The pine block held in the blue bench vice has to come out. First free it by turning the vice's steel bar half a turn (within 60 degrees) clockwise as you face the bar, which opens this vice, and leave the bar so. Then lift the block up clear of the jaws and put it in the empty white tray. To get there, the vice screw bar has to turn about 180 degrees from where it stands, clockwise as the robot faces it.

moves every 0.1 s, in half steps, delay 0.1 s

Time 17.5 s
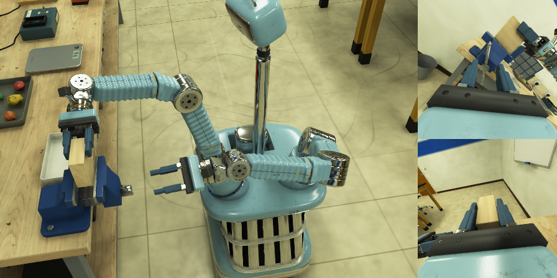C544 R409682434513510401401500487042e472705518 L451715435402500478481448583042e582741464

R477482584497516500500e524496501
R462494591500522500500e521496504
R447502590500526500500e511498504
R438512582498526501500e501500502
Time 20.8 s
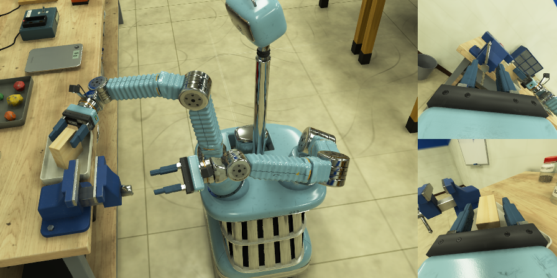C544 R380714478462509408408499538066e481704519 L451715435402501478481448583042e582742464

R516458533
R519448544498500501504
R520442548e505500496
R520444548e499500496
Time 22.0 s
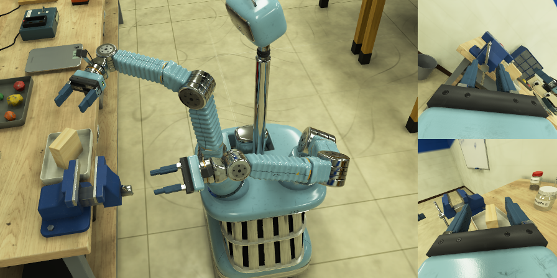C544 R387695495462509408408499538076e482703520 L451715435402500478481448583042e582742464

hold
R501496502
hold
hold
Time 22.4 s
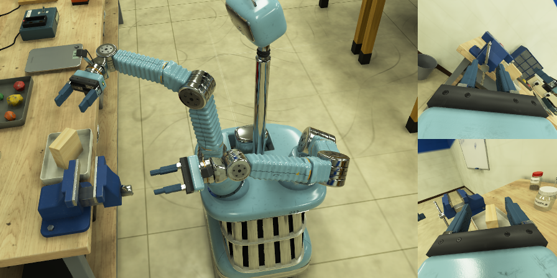C544 R387695495462509408408499538076e482703520 L451715435402500478481448583042e582742464

hold
hold
hold
hold
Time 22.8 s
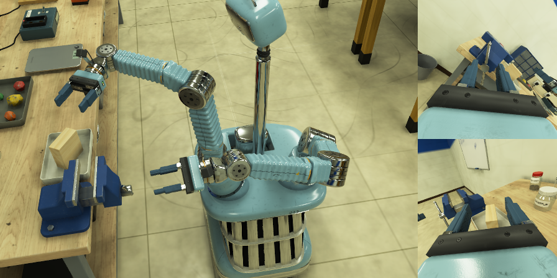C544 R387695495462509408408499538076e482703520 L451715435402500478481448583042e582742464

done
